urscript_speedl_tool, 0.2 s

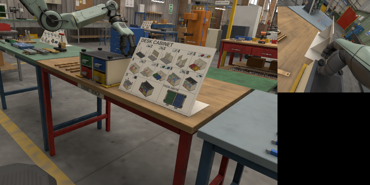R -56 198 1189, 3 100 -4, 65 -5 -76, 44, tips 20 24 149, 30 88 150, 8 88 150, -13 48 80. Base. Camera 1233, 2 34 94, 100 -6 0

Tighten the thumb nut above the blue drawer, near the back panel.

speedl(in_tool([0.000, 0.000, 0.000, 0.00, 0.00, 0.00]), a=5)
rq_move(156)
set_thumb([0.000, 0.000, 0.000])
set_index([0.000, 0.000, 0.000])
set_middle([0.000, 0.000, 0.000])
set_ring([0.000, 0.000, 0.000])
set_base([0.000, 0.000, 0.00])
